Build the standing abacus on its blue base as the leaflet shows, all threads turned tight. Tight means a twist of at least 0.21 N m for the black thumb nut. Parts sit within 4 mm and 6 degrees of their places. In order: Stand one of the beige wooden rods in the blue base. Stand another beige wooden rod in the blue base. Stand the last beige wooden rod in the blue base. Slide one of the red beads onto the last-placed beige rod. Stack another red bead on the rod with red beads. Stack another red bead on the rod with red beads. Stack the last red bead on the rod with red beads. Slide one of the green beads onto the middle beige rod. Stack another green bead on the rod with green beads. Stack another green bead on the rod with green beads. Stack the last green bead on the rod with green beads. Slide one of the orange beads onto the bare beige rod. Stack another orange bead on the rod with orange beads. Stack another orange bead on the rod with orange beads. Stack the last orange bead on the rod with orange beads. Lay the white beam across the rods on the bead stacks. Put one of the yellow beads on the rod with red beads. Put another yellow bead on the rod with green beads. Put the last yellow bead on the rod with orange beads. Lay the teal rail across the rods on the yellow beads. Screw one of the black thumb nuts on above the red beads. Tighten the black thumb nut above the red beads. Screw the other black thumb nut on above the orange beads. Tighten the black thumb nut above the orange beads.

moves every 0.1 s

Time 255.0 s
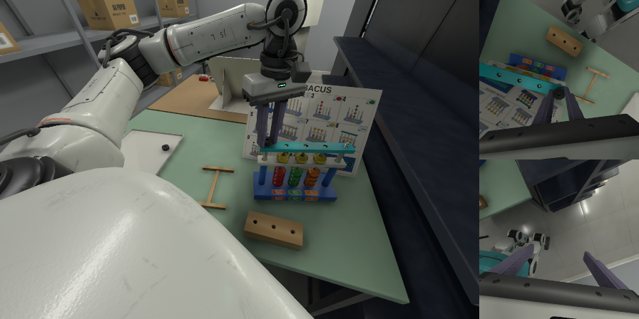C544 R591554199500600500570500428128e595522132 L517574341500600500408500460027e445527345 E546544

L500500499500558500500e501500500
L500500499500558500500
L500500499500558500500
L500500499500558500500
L500500499500558500500
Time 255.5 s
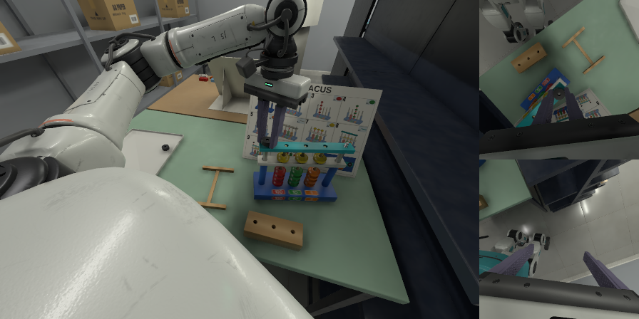C544 R591554199500600500570500428128e595522132 L517574341500600500423500564027e445528345 E546544

L500500499500554500510e500500500
L500500499500534500500
L500500499500512500500
hold
L499500500500496500500
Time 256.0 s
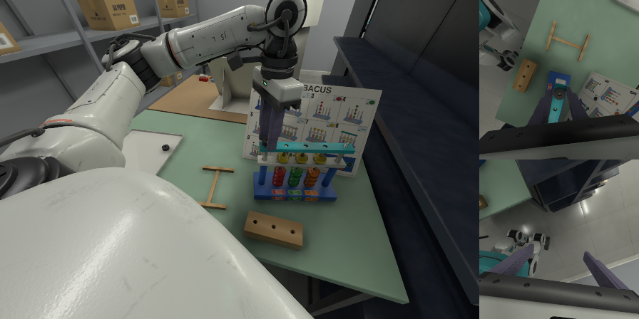C544 R591555199500600500570500428128e595522133 L517574341500600500466500594037e445529345 E546544

L499500500500475500500
L500500500500453500500
L500500500500444500500
L500500501500442500500
L500500501500442500500e499494499
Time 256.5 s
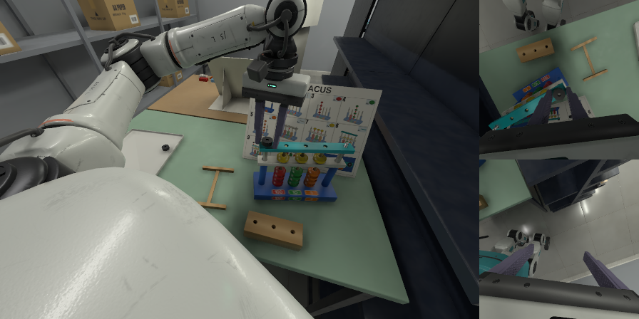C544 R591555199500600500570500428128e595522133 L517574341500600500409500540037e445528345 E546544

L500500500500442500500
L500500500500442500500
L500500500499442500500
L501500500500442499500
L500500500500442500500e498495499
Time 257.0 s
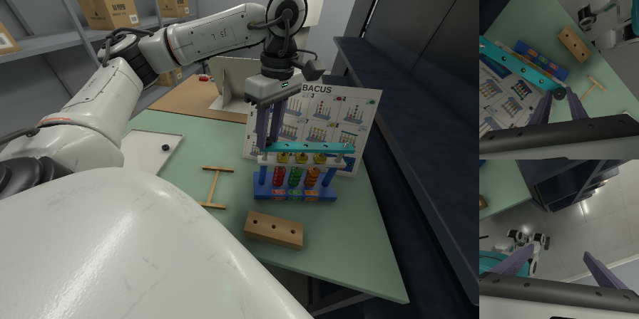C544 R591554199500600500570500428128e595521133 L517574341500600500423500436037e445526345 E546544

L500500500500442500500
L500499500500442500500
L500500500500442500500
L500500500500442500500
L500500500500442500500e498495499
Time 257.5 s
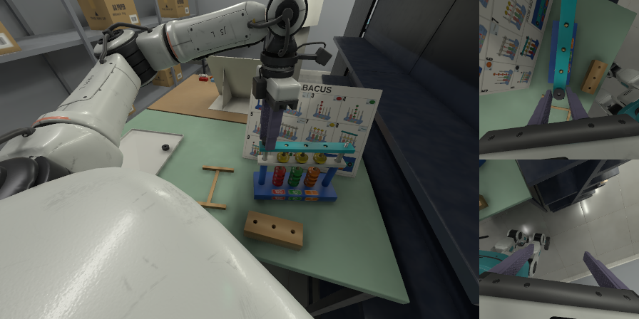C544 R591554199500600500570500428128e595521133 L517574341500600499522500402037e444525344 E546544

L500500500500442500500
L500500500500442500500
L500500500500442500500
L500500500500442500500e500495499
L500500500500442500500
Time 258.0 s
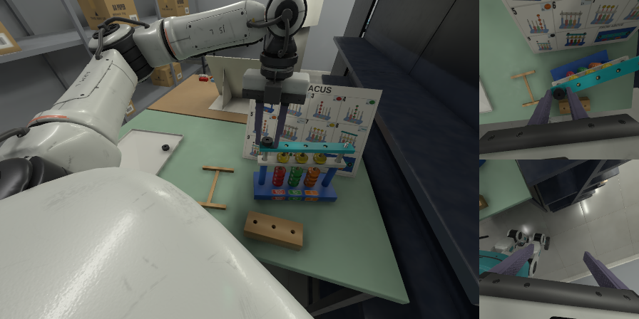C544 R591554199500600500570500428128e595522133 L517574341500600499599500487037e444523344 E546544

L500500500501442500500
L500500500500442501500
L500500500500442500500e500495499
L500500500500446500463
L500500499500467500500
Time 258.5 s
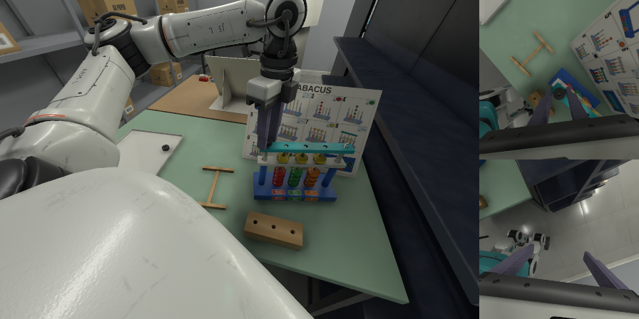C544 R591555199500600500570500428128e595522133 L517574341500600500562500578037e443521344 E546544

L500500499500488500500
L500500500
hold
hold
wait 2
L499500500499524500500
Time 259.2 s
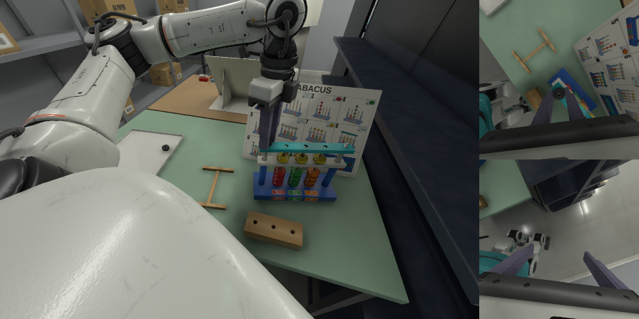C544 R591555199500600500570500428128e595522133 L517574341500600500558500581028e443521343 E546544

L499500500500547500500
L500500500500554500500e501501500
L500500500500554501500
L500500500500554500500
L500500500500554500500
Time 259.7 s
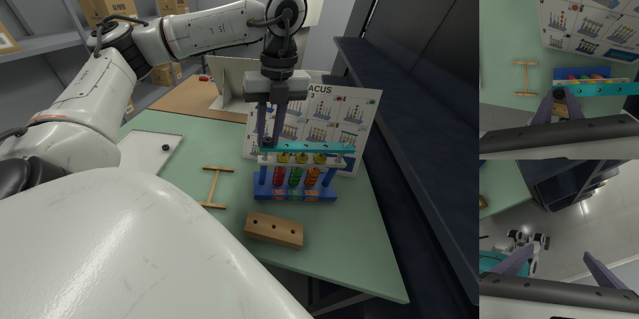C544 R591554199500600500570500428128e595521133 L517574341500600500600500508028e444522344 E546544

L500500500500555500500
L500500500500555500500e500500500
L500500500500554500500
L500500500500554500500
L501500500500555500500
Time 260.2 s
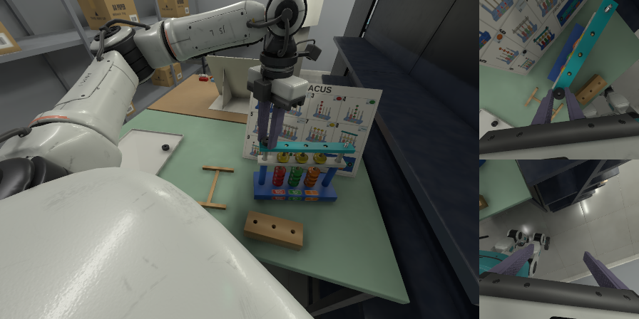C544 R591554199500600500570500428128e595521133 L517574341500600499549500413028e444524344 E546544

L501500500500555500500
L501500500500554500500
L501500499500554500500e500500500
L501500499500555500500
L501500499500555500500
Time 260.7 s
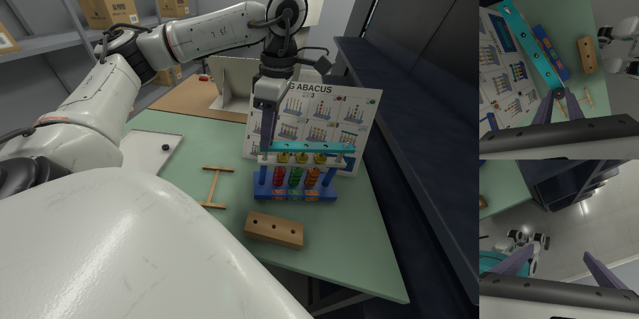C544 R591554199500600500570500428128e595521133 L517574341499600500459499409028e445525344 E546544

L501500499500555500500
L501500499500552500500
L500500499500538500500
L500500499500524500500
L500500499500518500500
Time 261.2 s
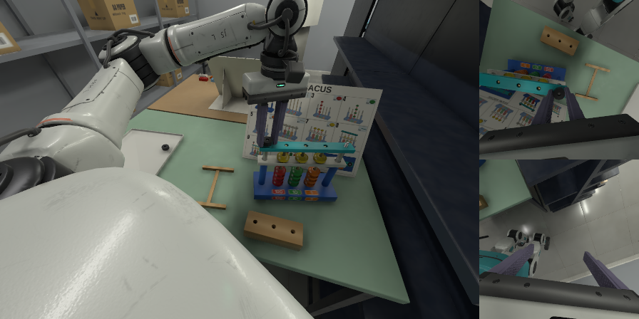C544 R591554199500600500570500428128e595521133 L517574341500600500404500472028e445527345 E546544

L500500499500517500500
L500500499499517500500e499499500
L500500499499517500500
L500500499500517500500
L500500499500517500500
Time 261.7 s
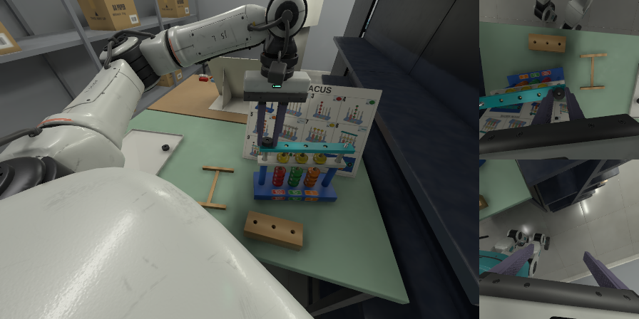C544 R591554199500600500570500428128e595522132 L517574341500600500400500508028e445528345 E546544

L500500499500517500500
L500500499500517500500
L500500499500517500500
L500500499500516500500
L500500499500511500500
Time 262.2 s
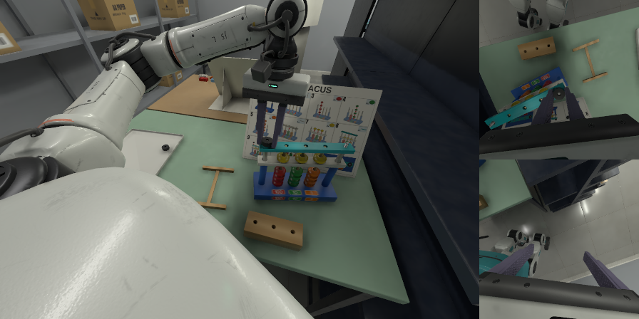C544 R591554199500600500570500428128e595522132 L517574341500600500407500537028e445528345 E546544

hold
hold
L500500499499502500512
hold
L500500499500501500500
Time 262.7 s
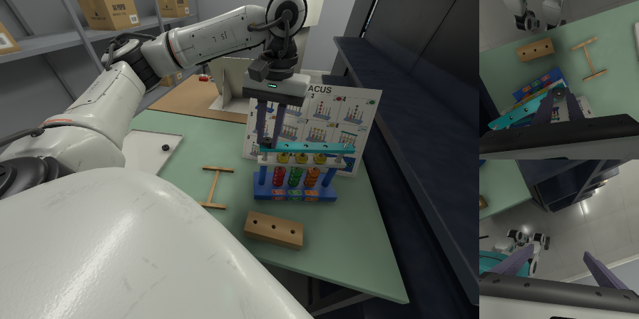C544 R591554199500600500570500428128e595522132 L517574341500600500408500540028e445528345 E546544

hold
hold
hold
hold
hold
L496483502e496488498
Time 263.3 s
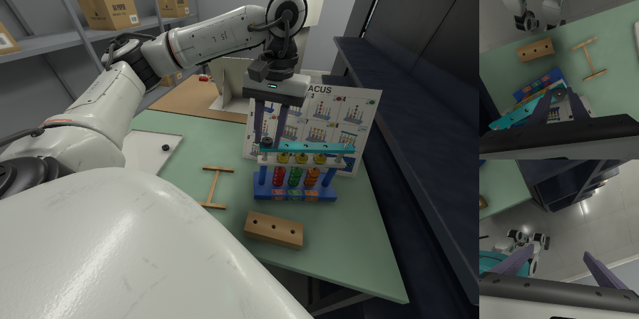C544 R591554199500600500570500428128e595522133 L517574341500600500409500541040e445528345 E546544

L491468504500498500500e494478496
L483473508500486500500e484478494
L474488513500473500500e476490494
L465498518500466500500e468503494
L460504521500465500500e463508492
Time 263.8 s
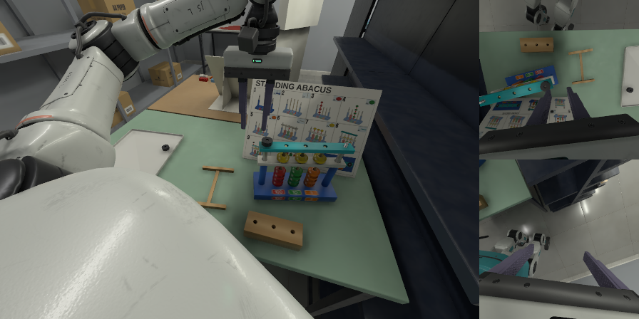C544 R591555199500600500570500428128e595522133 L508564346500600500401500514040e435522342 E546544

L462509520500466500500
L465512518500467500500
L467514516500466501500
L469516516500465501500
L469518516500464500500
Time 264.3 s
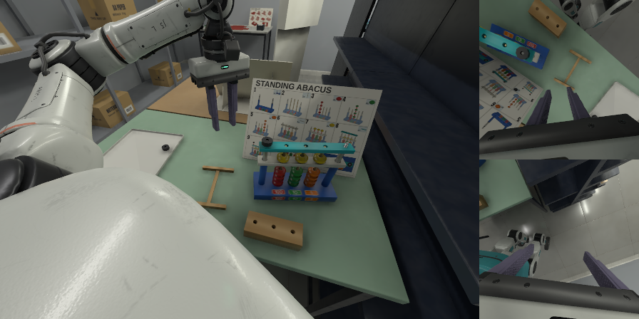C544 R591554199500600500570500428128e595522133 L486571357500600500417500444040e418528337 E546544

L467520517500464500500
L465520517500464500500
L465521518500465500500
L466521518500465500500
L466521517500464501500
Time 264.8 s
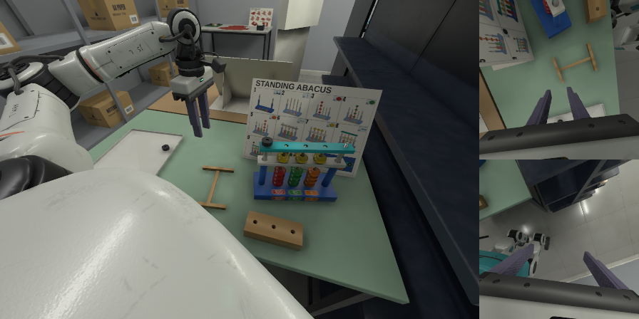C544 R591554199500600500570500428128e595522133 L469582365501600499465500406040e405535329 E546544

L466520518501464501500
L465521518501465500500
L465521518500465500500
L466521517500464500500
L466521517501464501500
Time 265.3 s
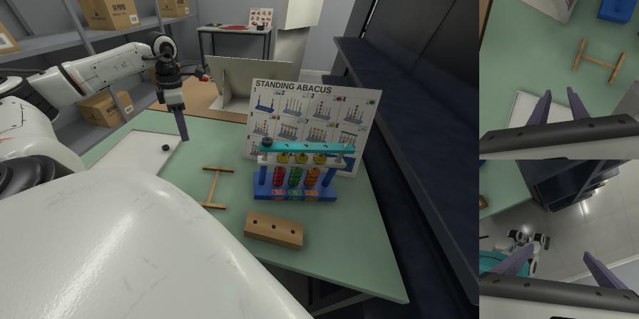C544 R591554199500600500570500428128e595522133 L448594376501600499539499408040e397538322 E546544

L466521517501465501500
L466520518500465500500e495504494
L466521518500464500500e497504495
L466521518501465500500e498503496
L467520517501466501500
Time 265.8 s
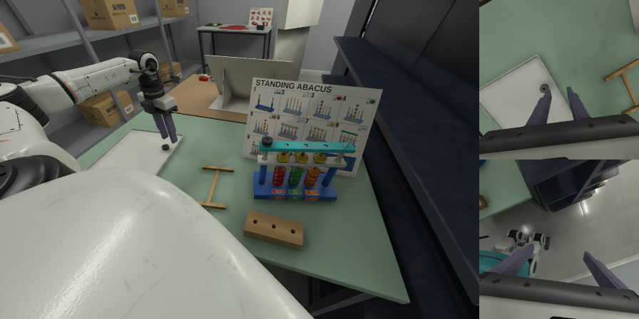C544 R591554199500600500570500428128e595521133 L431604384500600499585499448040e395539319 E546544

L472516513501472501500
L480512510501480500500
L489506505501489500500
hold
hold
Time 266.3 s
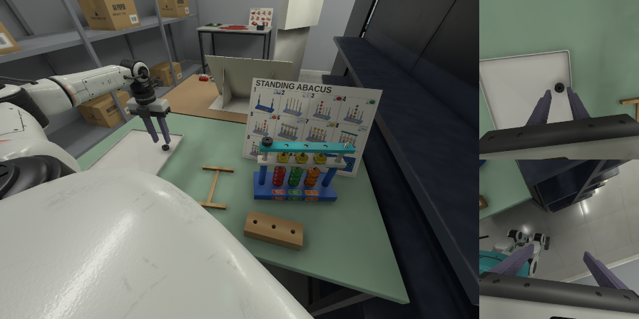C544 R591554199500600500570500428128e595522133 L420611390500600500599500485040e395539319 E546544

L501500500
hold
hold
L501501500
hold
L500500500
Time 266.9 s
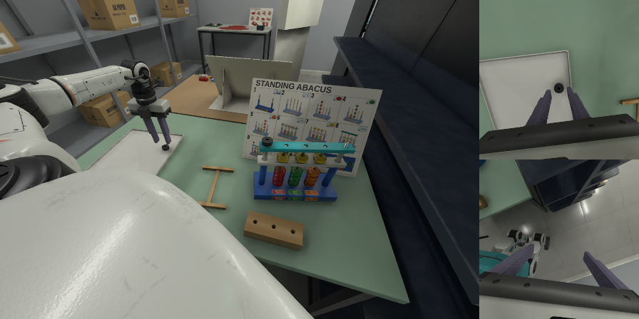C544 R591554199500600500570500428128e595521133 L421611390500600500599500484040e395539319 E546544

hold
hold
L500512502
L500523503
L501523502
L500517501500500500500
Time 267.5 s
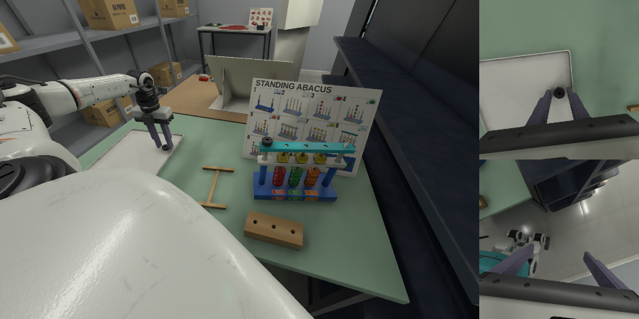C544 R591554199500600500570500428128e595521133 L421620391500600500599500484040e396539321 E546544

L500509500
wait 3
L500500500
L500500500500500500460
hold
hold
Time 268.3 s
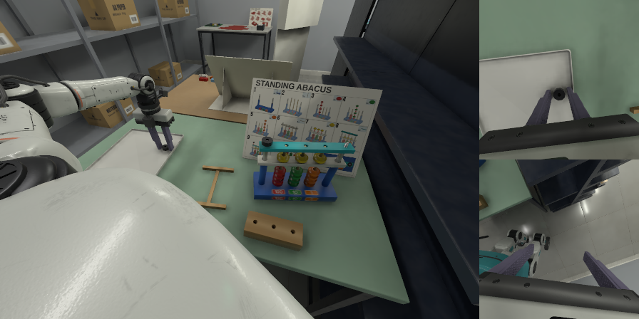C544 R591554199500600500570500428128e595521133 L421621391500600500599500484040e396539321 E546544

hold
hold
hold
L506482498
L514466495500499500500
L527466491500493500500
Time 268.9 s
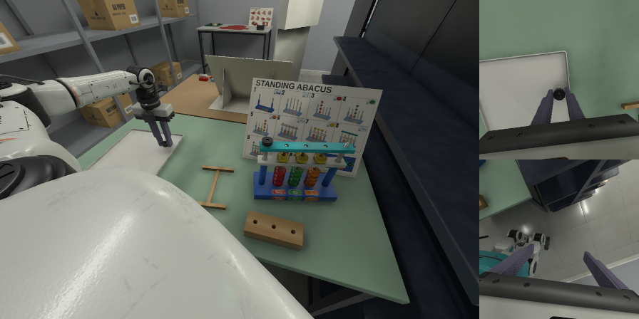C544 R591554199500600500570500428128e595521133 L424614390500600500599500485029e396539320 E546544

L538473487499487500500
L545479484499486500500
L548481483499486500500
L549481483499486500500
L549481483500486500500
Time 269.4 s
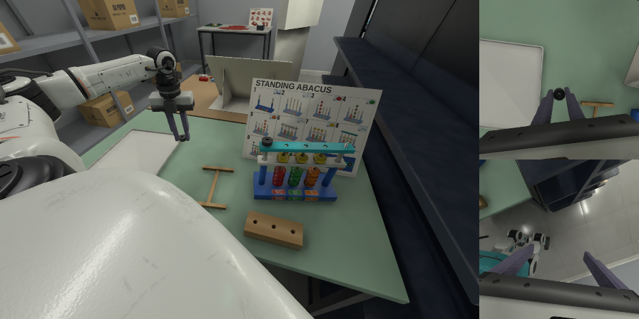C544 R591554199500600500570500428128e595521133 L448601382500600500599500511029e399538324 E546544

L548482483500486500500
L548482484499486499500
L549482483499486499500e523491517
Re499499499 L549482483500486500500e525488517
L548482483500487500500
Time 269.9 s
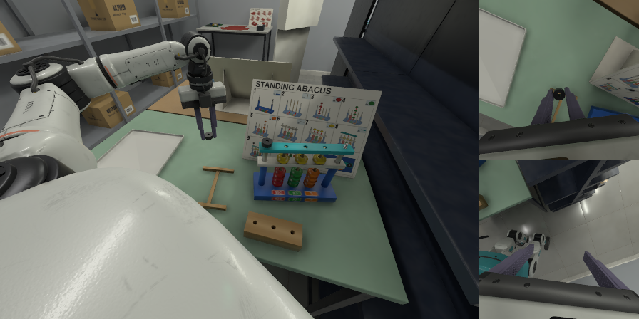C544 R591555199500600500570500428128e595522132 L474592372499600500593501536029e411534333 E546544

L548481484500486499500
L549482483499486499500
L549482483499486500500
L548481483500486500500
L548481483500487499500
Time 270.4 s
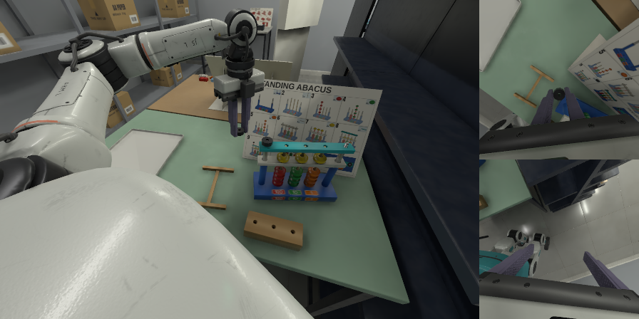C544 R591554199500600500570500428128e595521132 L501581363499600500580501560029e431527342 E546544

L548482483500487499500e542483507
L549482483500486499500
L549482483500486499500
L549483483500486500500
L549485483500485500500
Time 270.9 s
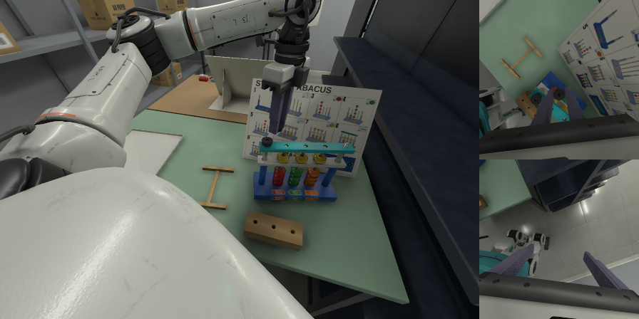C544 R591554199500600500570500428128e595521132 L525572354499600499564501577029e456519344 E546544

L550487483500485499500
L550490483501487499500
L551493482501488499500
L552497482501487499500
L550500483500487499500
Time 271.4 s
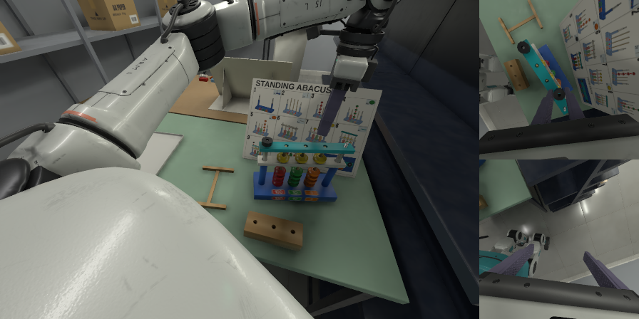C544 R591554199500600500570500428128e595521132 L553566345499600499542501591029e483514336 E546544

L540505486500489499500
L529509490501492499500
L515507496
L505503499500499500500
hold
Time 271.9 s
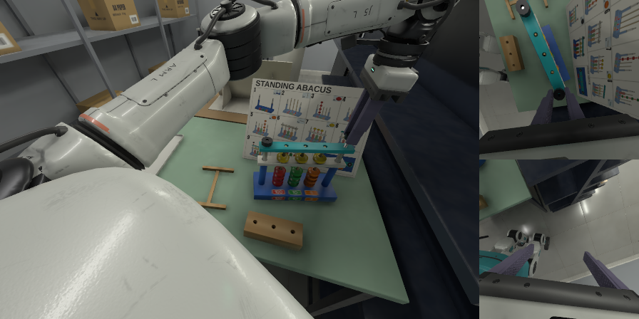C544 R591554199500600500570500428128e595521132 L569569339500600500528500596029e497515329 E546544

hold
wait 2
L499500501
hold
L499499500
hold
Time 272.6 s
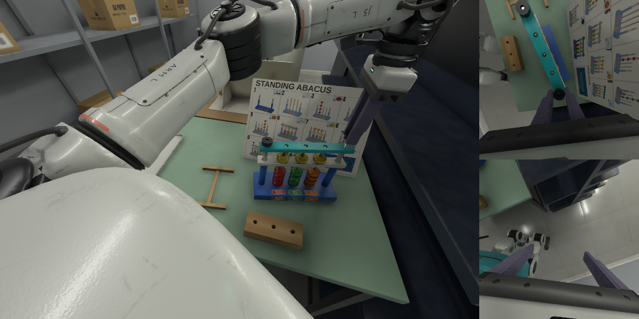C544 R591554199500600500570500428128e595521132 L569569339500600500528500596029e496515329 E546544

hold
hold
L500502500
L500504500
L500505501
L500506501
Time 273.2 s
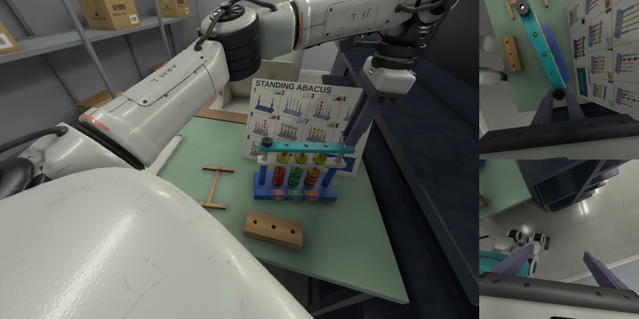C544 R591554199500600500570500428128e595521132 L569570339500600500528500596029e496516329 E546544

L500506500
L500505500
L500505500
L500506499
L501506499
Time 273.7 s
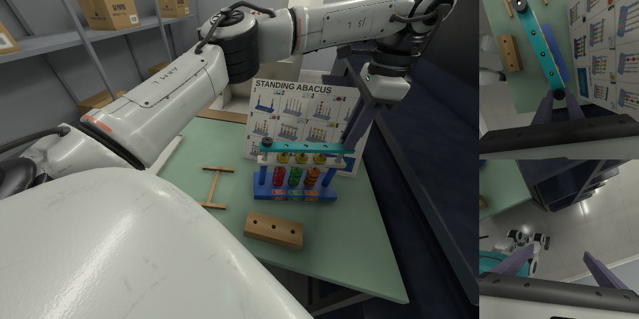C544 R591554199500600500570500428128e595521132 L569573339500600500528500596029e496517330 E546544

L500500500
hold
hold
hold
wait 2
L500500500500504500500
